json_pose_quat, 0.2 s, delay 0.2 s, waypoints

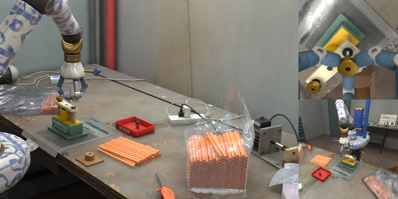R 483 151 144, 0 0 -100, -98 -22 0, 20, tips 0 -19 131, 16 8 131, -15 9 131. Base. Camera -387 -1312 718, 61 72 -32, 77 -64 2
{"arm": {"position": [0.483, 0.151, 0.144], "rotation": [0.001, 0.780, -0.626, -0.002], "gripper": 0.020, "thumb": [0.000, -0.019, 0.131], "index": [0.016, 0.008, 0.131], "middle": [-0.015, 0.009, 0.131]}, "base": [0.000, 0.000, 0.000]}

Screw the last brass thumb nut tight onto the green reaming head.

{"arm": {"position": [0.483, 0.151, 0.134], "rotation": [0.001, 0.778, -0.628, -0.003], "gripper": 0.006, "thumb": [0.000, -0.016, 0.129], "index": [0.008, 0.004, 0.127], "middle": [-0.008, 0.006, 0.127]}, "base": [0.000, 0.000, 0.001]}
